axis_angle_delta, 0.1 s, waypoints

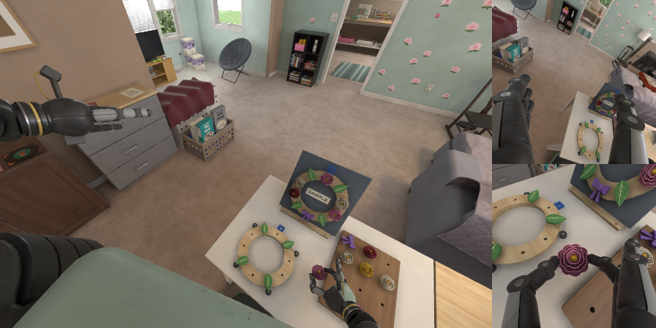R 355 -190 93, 64 39 -66, 60 -79 11, 41, tips 0 -31 144, 23 84 143, 0 28 146, -23 78 145. L 395 447 617, 88 -21 -43, -6 -94 34, 126, tips 0 76 145, 23 -74 147, 0 -74 147, -23 -74 147. Base. Camera 126 27 861, 64 23 -73, 34 -94 0

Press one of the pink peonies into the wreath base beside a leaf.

right position: -3.4 10.6 -0.1; rotation: 0.02 -0.01 1.00 17.3; gripper: 2.7; thumb: 0.0 3.3 -1.4; index: 0.0 0.4 -0.3; middle: 0.0 -4.7 -2.5; ring: 0.0 0.0 0.0
left position: 0.0 0.0 0.0
base: 0.0 0.0 0.0
